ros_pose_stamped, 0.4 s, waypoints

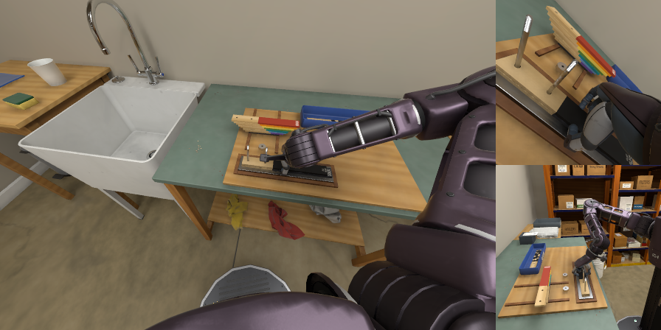R 429 -187 880, -1 1 -100, 94 -33 -1, 19, tips 14 17 91, 14 59 92, 6 38 53, -9 35 47, -18 36 43. Base. Camera 125 -16 1304, 61 -11 -79, -18 -98 0
pose: {position: {x: 0.4292, y: -0.1875, z: 0.8799}, orientation: {x: -0.816, y: -0.578, z: 0.002, w: 0.004}}
gripper: {position: 0.0186}
thumb: {thumb_x: 0.0142, thumb_y: 0.0171, thumb_z: 0.0912}
index: {index_x: 0.0143, index_y: 0.0589, index_z: 0.0920}
middle: {middle_x: 0.0056, middle_y: 0.0377, middle_z: 0.0527}
ring: {ring_x: -0.0088, ring_y: 0.0353, ring_z: 0.0468}
little: {little_x: -0.0185, little_y: 0.0357, little_z: 0.0426}
base: {forward: 0.0000, left: 0.0000, turn_left: 0.000}

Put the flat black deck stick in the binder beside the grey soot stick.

pose: {position: {x: 0.4294, y: -0.1874, z: 0.8959}, orientation: {x: -0.816, y: -0.578, z: 0.002, w: 0.004}}
gripper: {position: 0.0291}
thumb: {thumb_x: 0.0117, thumb_y: 0.0098, thumb_z: 0.0904}
index: {index_x: 0.0133, index_y: 0.0671, index_z: 0.0913}
middle: {middle_x: 0.0056, middle_y: 0.0367, middle_z: 0.0567}
ring: {ring_x: -0.0088, ring_y: 0.0347, ring_z: 0.0498}
little: {little_x: -0.0185, little_y: 0.0347, little_z: 0.0451}
base: {forward: 0.0000, left: 0.0001, turn_left: 0.000}
